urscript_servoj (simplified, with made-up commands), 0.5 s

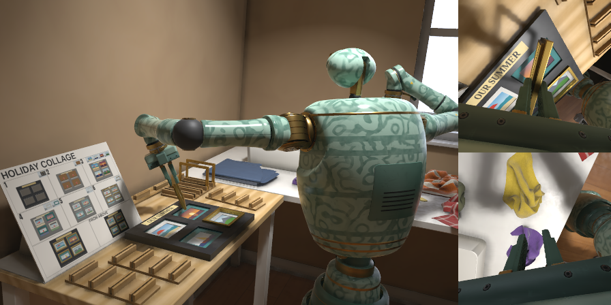R joints 103 84 -55 129 -137 162 -94, 321 -370 306, -1 1 -100, -96 29 1, 26. L joints 72 91 -67 87 -105 116 -57, 367 519 129, -16 -40 -90, -20 -88 43, 12. Torso joints 253. Base. Camera -1041 946 605, 89 -40 -24, -40 -92 6
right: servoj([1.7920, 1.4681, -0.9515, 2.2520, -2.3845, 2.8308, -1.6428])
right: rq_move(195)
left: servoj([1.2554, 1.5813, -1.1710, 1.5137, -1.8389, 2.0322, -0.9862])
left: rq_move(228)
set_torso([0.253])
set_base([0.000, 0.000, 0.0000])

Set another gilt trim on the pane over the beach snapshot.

right: servoj([1.7927, 1.4676, -0.9525, 2.2522, -2.3861, 2.8318, -1.6434])
left: servoj([1.0667, 1.6725, -1.2154, 1.3522, -1.9915, 2.3242, -1.9251])
left: rq_move(255)
set_base([0.000, 0.000, -0.0001])
